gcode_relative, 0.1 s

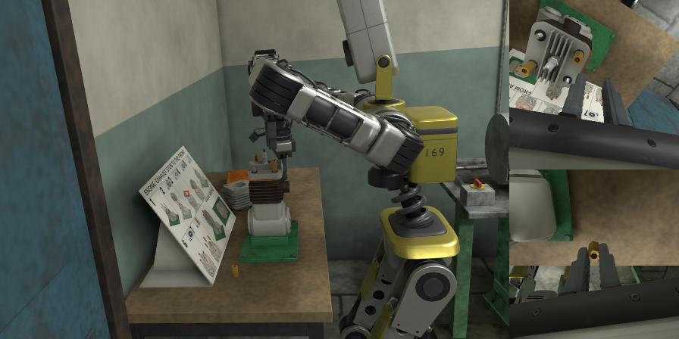R 320 -216 150, -1 0 -100, 23 -97 0, 13. L 331 21 318, 0 0 -100, -24 97 0, 22. Base. Camera 234 1195 616, 12 -95 -30, -99 -10 -8

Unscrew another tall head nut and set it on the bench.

T1 G91 G1 X-0.6 Y-7.4 Z-22.5 A-0.1 B-0.2 C-2.7 S6.1
T2 G91 G1 X0.3 Y-7.9 Z-6.8 A-0.2 B0.1 C-3.6 S22.1
